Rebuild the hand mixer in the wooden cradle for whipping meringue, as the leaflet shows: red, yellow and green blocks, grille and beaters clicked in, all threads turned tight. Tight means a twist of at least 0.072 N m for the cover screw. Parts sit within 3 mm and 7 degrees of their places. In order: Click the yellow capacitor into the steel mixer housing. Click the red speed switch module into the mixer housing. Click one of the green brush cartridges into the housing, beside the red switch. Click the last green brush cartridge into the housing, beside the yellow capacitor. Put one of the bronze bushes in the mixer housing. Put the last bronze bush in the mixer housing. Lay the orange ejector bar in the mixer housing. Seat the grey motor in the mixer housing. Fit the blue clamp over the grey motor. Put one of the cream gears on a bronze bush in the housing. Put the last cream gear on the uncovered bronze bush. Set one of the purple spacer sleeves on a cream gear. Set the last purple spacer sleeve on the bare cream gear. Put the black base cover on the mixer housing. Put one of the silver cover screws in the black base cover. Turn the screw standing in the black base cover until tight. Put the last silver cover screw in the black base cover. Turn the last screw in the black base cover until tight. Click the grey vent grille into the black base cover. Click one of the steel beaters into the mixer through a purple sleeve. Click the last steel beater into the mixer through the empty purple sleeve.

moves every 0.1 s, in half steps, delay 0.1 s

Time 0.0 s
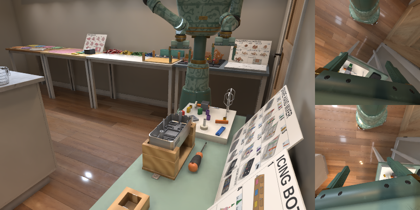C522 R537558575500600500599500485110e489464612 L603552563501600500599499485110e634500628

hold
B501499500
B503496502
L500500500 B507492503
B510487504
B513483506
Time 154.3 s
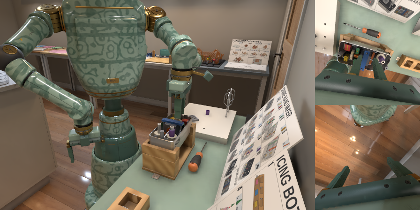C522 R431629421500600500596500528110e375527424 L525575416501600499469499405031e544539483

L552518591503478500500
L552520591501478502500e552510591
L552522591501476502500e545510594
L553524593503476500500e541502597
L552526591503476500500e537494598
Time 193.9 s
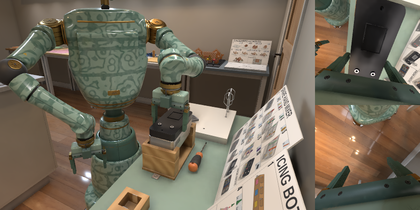C522 R430643420500600500596500528110e378538419 L513582405500600500589500454100e543540469

L500478503
L500484503
hold
hold
L500500500
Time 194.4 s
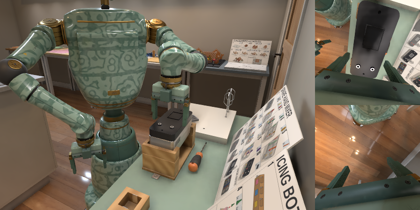C522 R430643420500600500596500528110e378538419 L513578405500600500589500454100e544538468

L501498502500500500460
L500484507500500500460
L505472519500500500460
L512476549500500500461
L518486579
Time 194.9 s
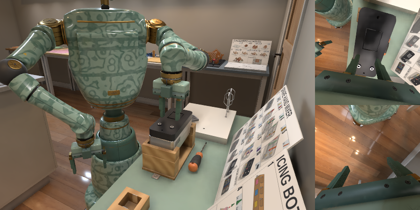C522 R430643420500600500596500528110e378538419 L514574410501600499589499454021e549536471

L524498597
L526506603e560506575
L525514605e554510580
L525520605e547508585
L524530600
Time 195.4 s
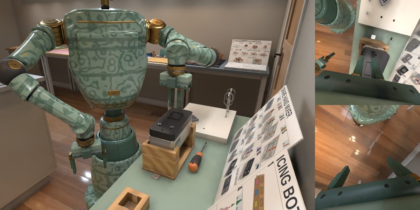C522 R430643420500600500596500528110e378538419 L520576436501600499589499455021e564537492

L523542596
L522554591
L520562585
L517564575
L516562566501500502500
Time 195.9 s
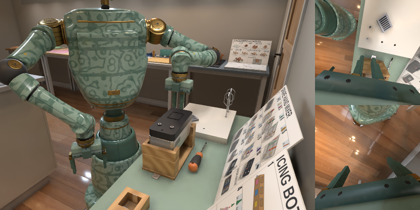C522 R430643421500600500596500528110e378538419 L526592461500600500589500454021e571540516

L512556549
L507550532
L502538516
L501526504
L500512500
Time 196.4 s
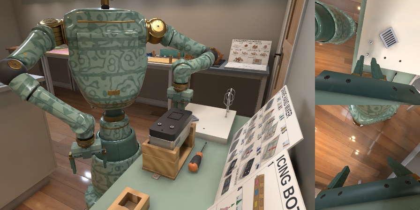C522 R430643420500600500596500528110e378538419 L528602467500600500589500454021e571541525

L498504501
L498500501
hold
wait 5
L500514500
L500528500e491520505
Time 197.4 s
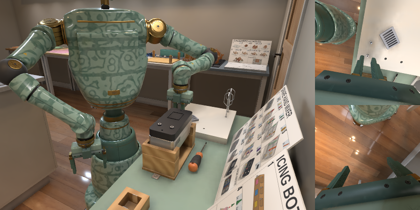C522 R430643420500600500596500528110e378538419 L528603467500600500589500454021e571542525

L500530500
L501524502
hold
hold
L500500500
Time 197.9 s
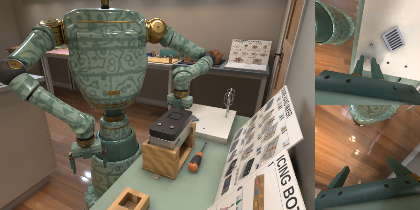C522 R430643420500600500596500528110e378538419 L528609467500600500589500454021e569545526

hold
L500500500500500500485
hold
hold
hold
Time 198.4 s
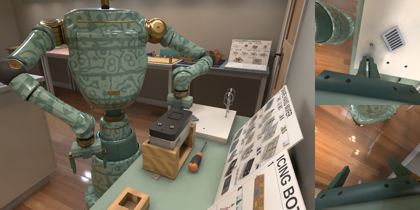C522 R430643420500600500596500528110e378538419 L528610467500600500589500454008e569545526

hold
hold
L500478500
L499456498
L498442491
L499436478
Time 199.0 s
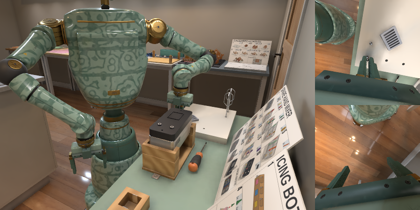C522 R430643420500600500596500528110e378538419 L528603467500600500589500454008e571542524

L498432458
L495430441
L495432431
L495434428
L495434428
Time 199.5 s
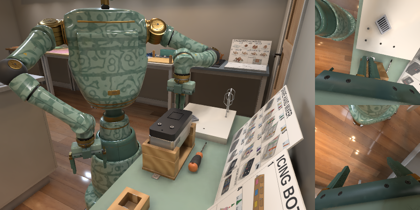C522 R430643420500600500596500528110e378538419 L527584451500600500589500454008e570539508

L495436428
L495442431
L495454438
L496478452500500500500e480496457
L497504467
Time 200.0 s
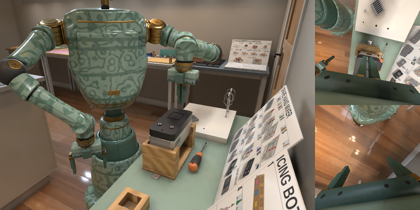C522 R430643420500600500596500528110e378538419 L526571434500600501589501455008e565533491

L499518483
L498518494
hold
hold
L501500502
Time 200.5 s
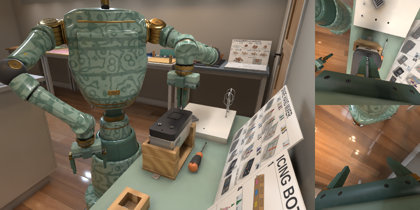C522 R430643420500600500596500528110e378538419 L526574431500600500589501455008e564536490

L501500502
hold
hold
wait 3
L498502501
L497506500
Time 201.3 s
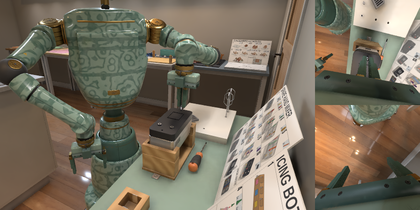C522 R430643420500600500596500528110e378538419 L526574431500600500589500455008e564536490

L497510500
L500510500
hold
hold
hold
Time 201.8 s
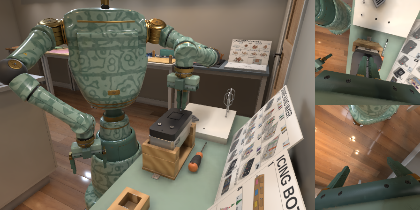C522 R430643420500600500596500528110e378538419 L526576431500600500589500454008e563537490

L498500501
L498504501
L498506501
L500508500
L500504500
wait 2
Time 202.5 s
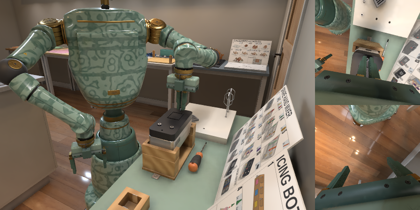C522 R430643421500600500596500528110e378538419 L525577431500600500589501455008e563538491

L500504500500544500500
L500504500498586501500e490526500
L500504500498604501500
L500504500497606500500e484532499
L500504500497606500500
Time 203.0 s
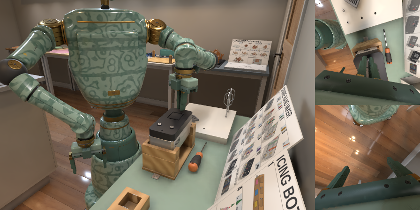C522 R430643421500600500596500528110e378538419 L525577431500600500539500408008e561543491

L500504500498606501500e490516500
L500504500498606501500e498502501
L500504500497606500500
L500502500497606500500e497504500
L500502500500606500500e500498500
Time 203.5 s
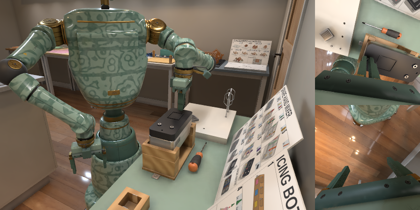C522 R430643421500600500596500528110e378538419 L525577431500600500438500421008e560545491

L500502500500606500500e500502500
L500502500498606501500e498504501
L500502500498604501500e501500502
L500502500497604500500
L500502500497606500500e498504501
